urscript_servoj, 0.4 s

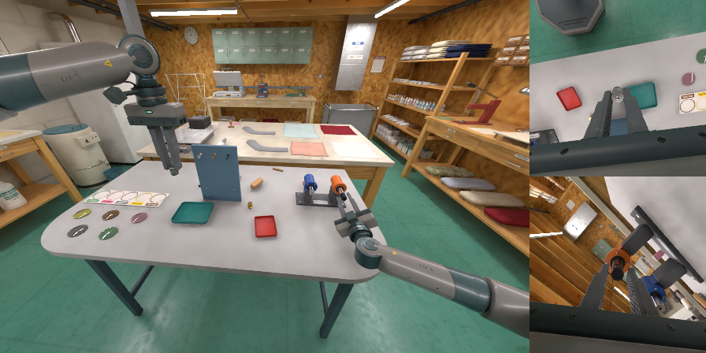R joints 53 48 -79 111 -33 -61 63, 766 -256 115, 100 2 0, -1 81 -59, 34. L joints 126 50 -102 98 -65 102 -133, 564 327 347, 0 0 -100, 1 100 0, 21. Torso joints 659. Base. Camera 145 11 587, 84 10 -53, 11 -99 0
servoj([0.9277, 0.8453, -1.3741, 1.9304, -0.5724, -1.0635, 1.0913]) # right
rq_move(188) # right
servoj([2.1934, 0.8755, -1.7863, 1.7033, -1.1424, 1.7819, -2.3180]) # left
rq_move(214) # left
set_torso([0.659])
set_base([0.000, 0.000, 0.0000])

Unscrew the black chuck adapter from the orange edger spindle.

servoj([0.9341, 0.8416, -1.3754, 1.9211, -0.5665, -1.0579, 1.0947]) # right
rq_move(255) # right
rq_move(255) # left
